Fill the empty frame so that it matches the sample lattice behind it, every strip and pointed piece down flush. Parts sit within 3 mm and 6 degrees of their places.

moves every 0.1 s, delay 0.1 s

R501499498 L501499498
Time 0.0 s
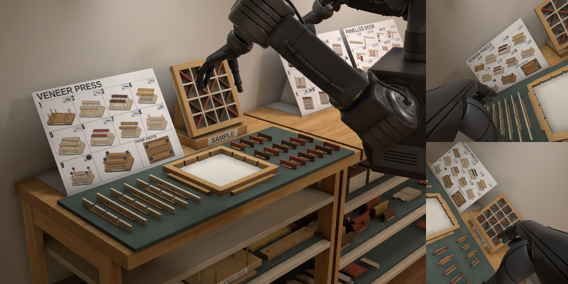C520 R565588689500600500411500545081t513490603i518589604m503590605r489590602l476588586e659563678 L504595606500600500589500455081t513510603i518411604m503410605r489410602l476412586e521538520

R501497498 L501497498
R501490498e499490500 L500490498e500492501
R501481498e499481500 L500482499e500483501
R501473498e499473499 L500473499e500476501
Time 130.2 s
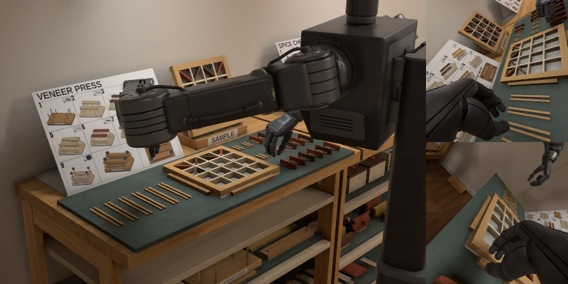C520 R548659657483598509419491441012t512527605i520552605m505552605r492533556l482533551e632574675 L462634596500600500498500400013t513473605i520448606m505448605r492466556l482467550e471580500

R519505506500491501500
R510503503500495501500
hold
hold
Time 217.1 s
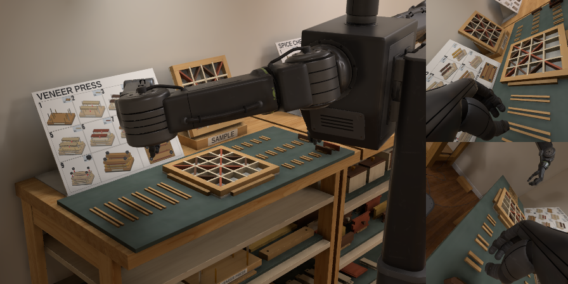C520 R582659686478597510423489437012t513527604i520552606m505551605r492533556l482533551e647564666 L462634596500600500498500400013t513473605i520448606m505448605r492466556l482467550e471580500

R512505509501495500500
R506502503
hold
hold
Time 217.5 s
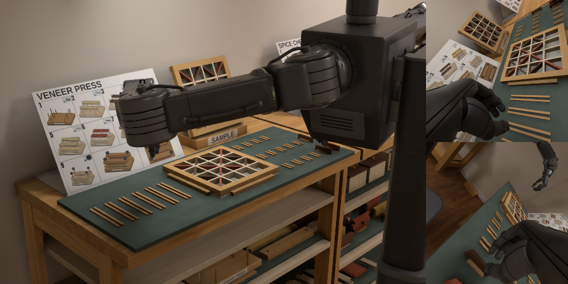C520 R588661690477597509428489432012t513527604i520552606m505551605r492533556l482533551e645566668 L462634596500600500498500400013t513473605i520448606m505448605r492466556l482467550e471580500

hold
hold
hold
R500500498
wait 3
R500506498500499500500
R499513498
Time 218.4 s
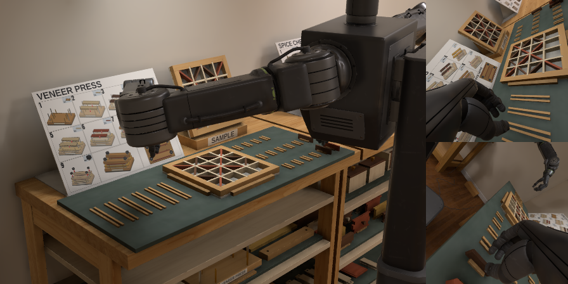C520 R588662690477597509428489432012t513527604i520552606m505551605r492533556l482533551e645566668 L462634596500600500498500400013t513473605i520448606m505448605r492466556l482467550e471580500

R499515499
R500513499
R500508499
hold
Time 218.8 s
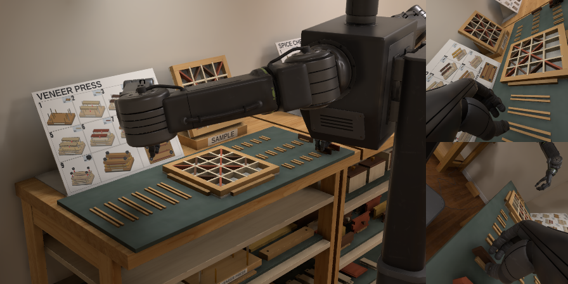C520 R587667690477597509428489431012t513527604i520552606m505551605r492533556l482533551e643568670 L462634596500600500498500400013t513473605i520448606m505448605r492466556l482467550e471580500

hold
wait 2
Rt500502501i499497500m499497499
hold
Rt500503500m499497499
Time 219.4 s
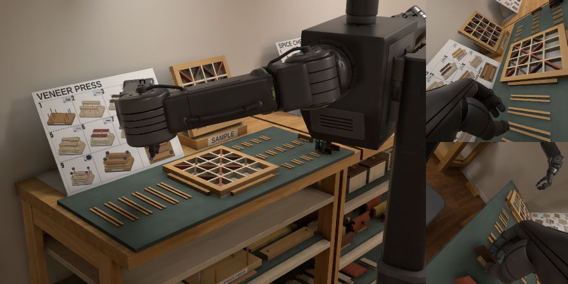C520 R587667690477597509428489431012t513527604i519551606m505551605r492533556l482533551e642569670 L462634596500600500498500400013t513473605i520448606m505448605r492466556l482467550e471580500

Rt500505500i499496499m499497499
Rt500506499i499496498m499497499
Ri499496498m500497499
Rt501508498i499496498m500497499
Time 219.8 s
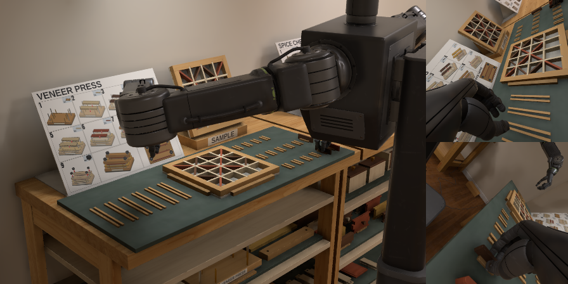C520 R587667690477597509428489431004t513530605i518547605m503547604r492533556l482533551e642569670 L462634596500600500498500400013t513473605i520448606m505448605r492466556l482467550e471580500

Ri500498500
Rt500508498
Rt500509498m500497500
Ri500497499
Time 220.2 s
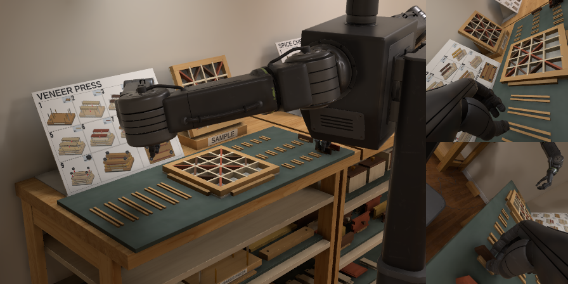C520 R588667690477597509428489431003t513531605i518546605m503546604r492533556l482533551e642569670 L462634596500600500498500400013t513473605i520448606m505448605r492466556l482467550e471580500

Rt499509497i499496498
hold
hold
R500494499
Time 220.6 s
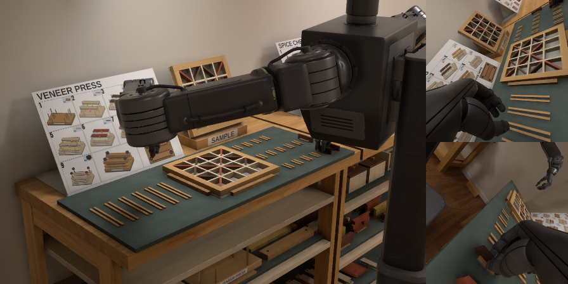C520 R588667690477597509428489431002t512531605i517546604m503546605r492533556l482533551e642569670 L462634596500600500498500400013t513473605i520448606m505448605r492466556l482467550e471580500

R499489498
R497483496501498500500
R494479492501496500500
R485477485501492501500
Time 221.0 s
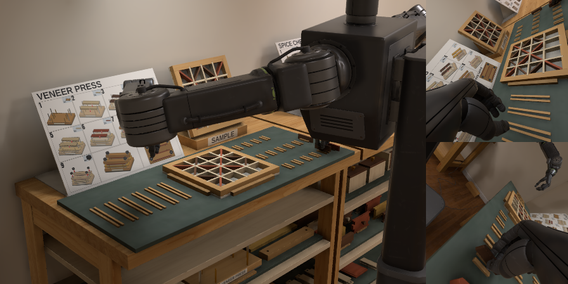C520 R587664690477597509429490431002t512532605i517546604m503546605r492533556l482533551e644567669 L462634596500600500498500400013t513473605i520448606m505448605r492466556l482467550e471580500

R476478479501490501500
R466482471501488501500
R459487464502487501500
R455492460502486502500
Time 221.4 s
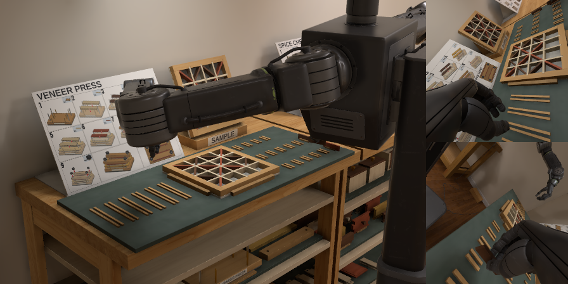C520 R580657684475597508437490423002t512532605i517546604m503546605r492533556l482533551e645565668 L462634596500600500498500400013t513473605i520448606m505448605r492466556l482467550e471580500

R453495459502486502500
R453497459501487502500
R453499459501487502500
R453499458501487502500
